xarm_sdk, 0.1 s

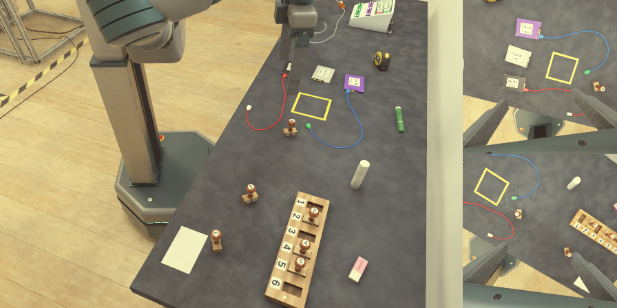R 413 -437 310, 0 0 -100, 0 -100 0, 128. L 550 -87 276, 0 0 -100, 0 -100 0, 128. Base. Camera 256 -1097 755, 3 67 -74, 100 -3 1
right.set_servo_cartesian([412.5, -437.2, 309.7, 180.0, 0.2, 0.0])
right.set_gripper_position(850)
left.set_servo_cartesian([549.7, -87.3, 276.2, 179.9, 0.1, 0.0])
left.set_gripper_position(850)
base.move(0.0, 0.0, 0.0)

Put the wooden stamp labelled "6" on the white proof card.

right.set_servo_cartesian([412.5, -436.7, 310.1, 180.1, 0.1, 0.0])
left.set_servo_cartesian([549.6, -86.9, 276.2, 180.1, 0.1, 0.0])
base.move(-3.4, 8.5, 1.7)
